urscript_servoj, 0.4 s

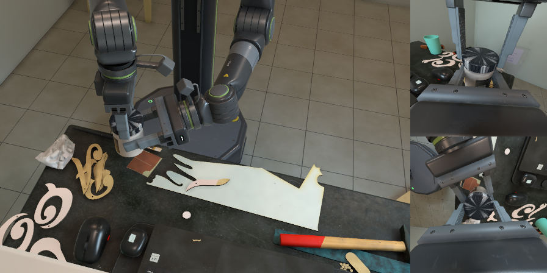R joints 67 -16 36 0 -97 104, 644 54 175, 1 0 -100, 97 25 1, 66. L joints 25 4 67 -100 58 -80, 645 53 133, 47 -86 -21, -88 -48 0, 58. Torso joints 746. Camera 1180 330 783, -65 -14 -74, -24 97 3
servoj([1.1616, -0.2872, 0.6225, 0.0081, -1.7009, 1.8073]) # right
rq_move(103) # right
servoj([0.4421, 0.0757, 1.1779, -1.7488, 1.0139, -1.4026]) # left
rq_move(121) # left
set_torso([0.746])

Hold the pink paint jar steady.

servoj([1.1769, -0.2840, 0.5952, 0.0215, -1.6998, 1.8100]) # right
rq_move(75) # right
servoj([0.4399, 0.0744, 1.1787, -1.7478, 1.0105, -1.4119]) # left
rq_move(144) # left
